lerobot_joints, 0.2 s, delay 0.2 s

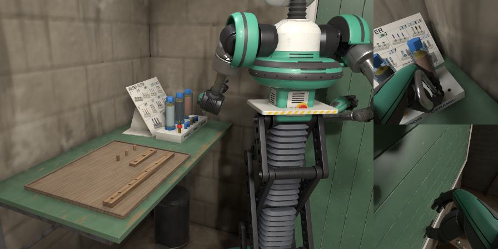R joints -54 10 -15 126 -109 -102 107, 134 -377 220, 18 -92 -36, 7 -35 93, 39, tips 15 20 124, 24 73 125, 6 74 125, -10 40 66, -21 39 59. L joints 21 12 -24 83 -23 -68 88, 597 216 120, 40 -9 -91, -57 -80 -17, 8, tips 15 -35 124, 23 -56 124, 6 -60 125, -10 -43 56, -22 -42 51. Torso joints 433. Base. Camera -1063 512 542, 95 -10 -30, -11 -99 1
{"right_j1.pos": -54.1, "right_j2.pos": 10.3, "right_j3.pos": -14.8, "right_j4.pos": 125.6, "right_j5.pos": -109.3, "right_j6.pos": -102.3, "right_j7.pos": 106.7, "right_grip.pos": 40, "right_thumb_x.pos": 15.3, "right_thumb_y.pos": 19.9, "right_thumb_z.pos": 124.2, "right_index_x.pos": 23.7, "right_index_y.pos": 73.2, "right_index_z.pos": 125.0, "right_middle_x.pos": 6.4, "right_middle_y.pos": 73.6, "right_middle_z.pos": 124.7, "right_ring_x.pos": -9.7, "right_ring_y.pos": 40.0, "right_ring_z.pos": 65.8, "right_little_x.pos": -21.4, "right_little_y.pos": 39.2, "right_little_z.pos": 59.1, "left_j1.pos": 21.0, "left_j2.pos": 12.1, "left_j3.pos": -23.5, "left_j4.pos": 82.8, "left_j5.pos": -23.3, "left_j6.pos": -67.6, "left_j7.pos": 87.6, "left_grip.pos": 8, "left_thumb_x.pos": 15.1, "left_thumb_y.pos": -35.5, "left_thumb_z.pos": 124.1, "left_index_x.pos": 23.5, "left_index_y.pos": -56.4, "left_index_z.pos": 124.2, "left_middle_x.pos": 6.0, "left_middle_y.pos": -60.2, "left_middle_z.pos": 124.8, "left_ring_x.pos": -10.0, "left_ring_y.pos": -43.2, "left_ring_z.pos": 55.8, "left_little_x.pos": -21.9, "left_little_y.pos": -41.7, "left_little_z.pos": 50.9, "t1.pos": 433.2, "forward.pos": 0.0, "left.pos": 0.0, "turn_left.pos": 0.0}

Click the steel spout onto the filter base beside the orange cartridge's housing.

{"right_j1.pos": -54.2, "right_j2.pos": 10.3, "right_j3.pos": -14.8, "right_j4.pos": 125.6, "right_j5.pos": -109.3, "right_j6.pos": -102.4, "right_j7.pos": 106.8, "right_grip.pos": 40, "right_thumb_x.pos": 15.0, "right_thumb_y.pos": 19.1, "right_thumb_z.pos": 124.3, "right_index_x.pos": 23.6, "right_index_y.pos": 72.9, "right_index_z.pos": 125.0, "right_middle_x.pos": 6.3, "right_middle_y.pos": 72.9, "right_middle_z.pos": 124.6, "right_ring_x.pos": -9.8, "right_ring_y.pos": 40.0, "right_ring_z.pos": 65.7, "right_little_x.pos": -20.7, "right_little_y.pos": 39.3, "right_little_z.pos": 58.4, "left_j1.pos": 33.8, "left_j2.pos": 9.9, "left_j3.pos": -28.8, "left_j4.pos": 60.6, "left_j5.pos": -23.2, "left_j6.pos": -62.4, "left_j7.pos": 97.6, "left_grip.pos": 0, "left_thumb_x.pos": 15.9, "left_thumb_y.pos": -52.2, "left_thumb_z.pos": 118.1, "left_index_x.pos": 21.8, "left_index_y.pos": -50.2, "left_index_z.pos": 122.3, "left_middle_x.pos": 5.7, "left_middle_y.pos": -51.3, "left_middle_z.pos": 120.9, "left_ring_x.pos": -10.1, "left_ring_y.pos": -43.5, "left_ring_z.pos": 55.6, "left_little_x.pos": -21.5, "left_little_y.pos": -41.7, "left_little_z.pos": 50.9, "t1.pos": 432.9, "forward.pos": 0.0, "left.pos": 0.0, "turn_left.pos": 0.0}
